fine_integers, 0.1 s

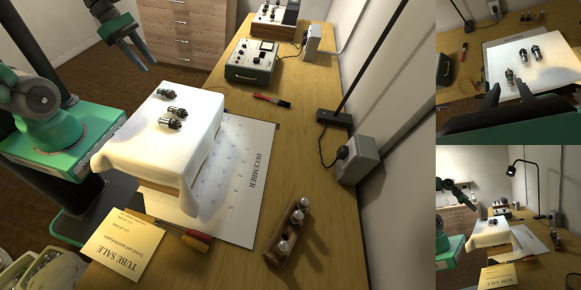R 293 243 278, 57 -2 -82, -3 -100 0, 43. Camera 693 -287 618, -18 62 -76, 95 30 2
29345,24298,27759,29840,-423,9416,4270

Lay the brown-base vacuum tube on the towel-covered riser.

done
